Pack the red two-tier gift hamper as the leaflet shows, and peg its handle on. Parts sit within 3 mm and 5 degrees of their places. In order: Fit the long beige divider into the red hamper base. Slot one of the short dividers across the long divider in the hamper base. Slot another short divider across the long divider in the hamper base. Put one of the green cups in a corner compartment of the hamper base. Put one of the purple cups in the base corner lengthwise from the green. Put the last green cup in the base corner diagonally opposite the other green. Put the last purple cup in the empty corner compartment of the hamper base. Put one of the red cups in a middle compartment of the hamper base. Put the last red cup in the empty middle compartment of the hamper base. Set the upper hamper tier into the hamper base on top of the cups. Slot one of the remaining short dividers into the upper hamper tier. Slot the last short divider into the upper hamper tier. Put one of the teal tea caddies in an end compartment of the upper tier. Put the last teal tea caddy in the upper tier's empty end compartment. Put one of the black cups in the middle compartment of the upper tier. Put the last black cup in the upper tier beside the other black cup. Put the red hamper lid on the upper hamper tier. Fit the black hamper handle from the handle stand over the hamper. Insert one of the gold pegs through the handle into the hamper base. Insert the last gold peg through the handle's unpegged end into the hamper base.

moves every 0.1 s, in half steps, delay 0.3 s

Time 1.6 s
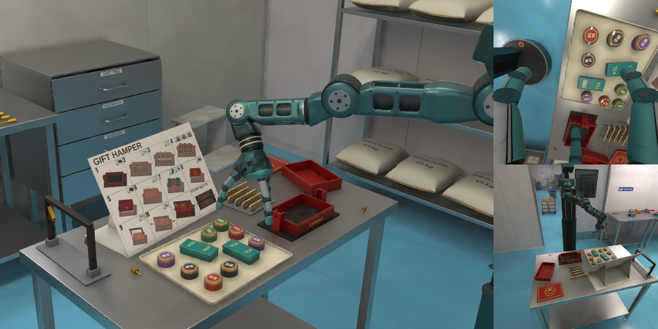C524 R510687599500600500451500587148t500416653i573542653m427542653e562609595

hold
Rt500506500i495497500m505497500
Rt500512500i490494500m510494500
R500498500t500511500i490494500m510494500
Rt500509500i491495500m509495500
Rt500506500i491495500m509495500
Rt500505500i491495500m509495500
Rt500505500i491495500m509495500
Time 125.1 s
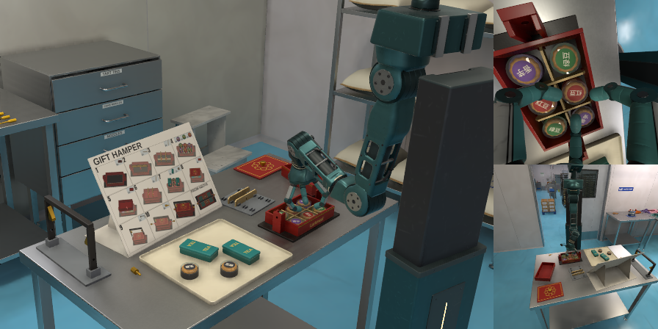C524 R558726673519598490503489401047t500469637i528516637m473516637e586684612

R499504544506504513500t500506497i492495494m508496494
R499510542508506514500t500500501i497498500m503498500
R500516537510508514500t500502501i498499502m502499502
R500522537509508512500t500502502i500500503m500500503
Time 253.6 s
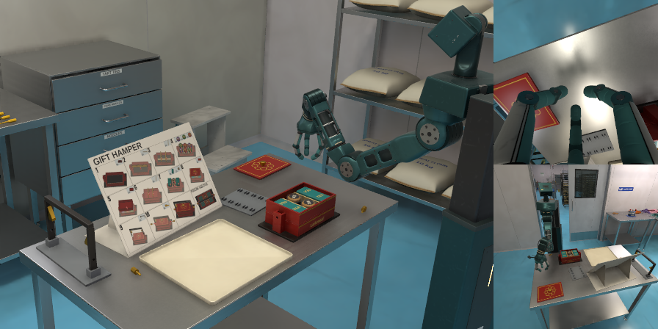C524 R565716758500600500498500400031t500476653i520512652m479512652e598702706

R500532500e499536502
R500524500e497530503
R500516500e499520502
R500508500
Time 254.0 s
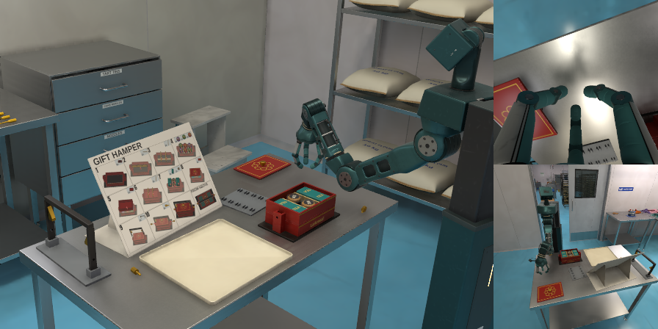C524 R565725758500600500498500400031t500476653i520512652m479512652e598711706

hold
hold
hold
R485494512500494500500
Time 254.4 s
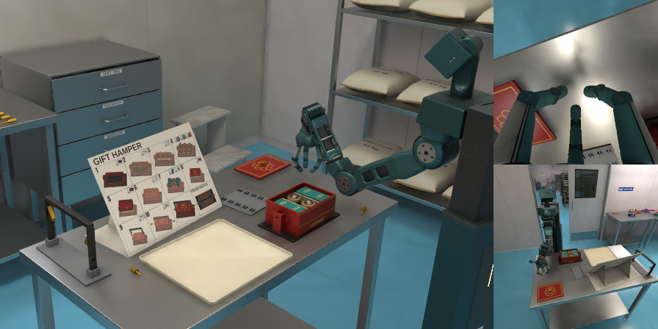C524 R565727758500600500498500400031t500476653i520512652m479512652e598716706

R466486526501488498500
R444476540501480498500
R424470549502470499500
R410472557506462500500
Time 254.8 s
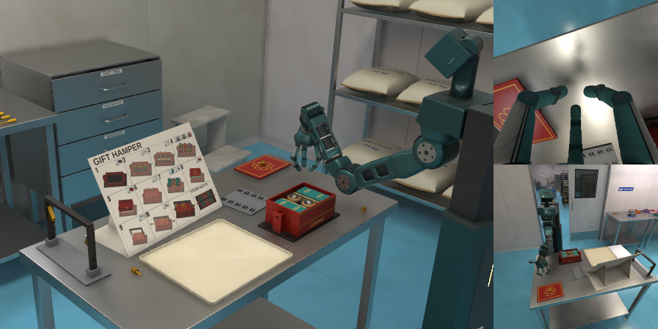C524 R563726760500600500501500400031t500476653i520512652m479512652e597714707

R404480557509456504500
R407496548511458510500
R416512535509466512500
R434522524508476512500
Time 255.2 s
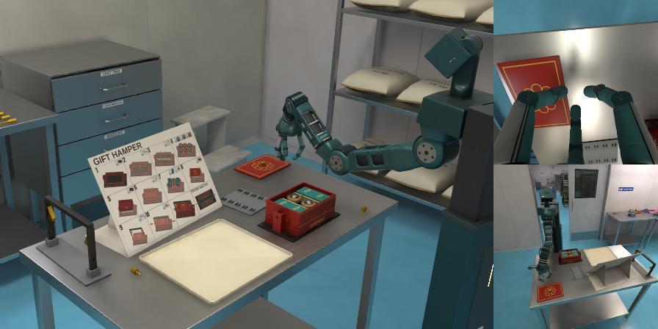C524 R546721772501600503526502403031t500476653i520512652m479512652e590699712

R453526517505484511500
R473526509504492507500
R491520505
R500514500
